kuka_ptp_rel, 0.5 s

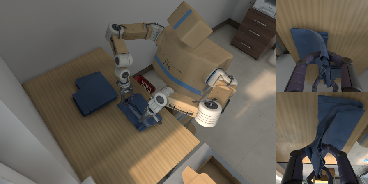R joints 110 14 -104 94 -63 19 -8, 403 -58 148, -1 27 -96, -100 -4 0, 0, tips 0 -16 144, 0 0 140. L joints 111 19 -104 101 -62 16 -1, 396 78 147, 2 -27 -96, 100 5 1, 1, tips 0 13 144, 0 -4 141. Torso joints 452. Base. Camera 816 459 1157, -41 -44 -80, -77 63 4

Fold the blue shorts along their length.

R: PTP_REL {A1 -4.40, A2 -5.49, A3 -4.81, A4 -15.48, A5 0.86, A6 7.60, A7 -8.82}
L: PTP_REL {A1 -4.59, A2 -3.62, A3 -3.93, A4 -13.70, A5 1.10, A6 6.61, A7 -8.85}
L: GRIP(0.0)
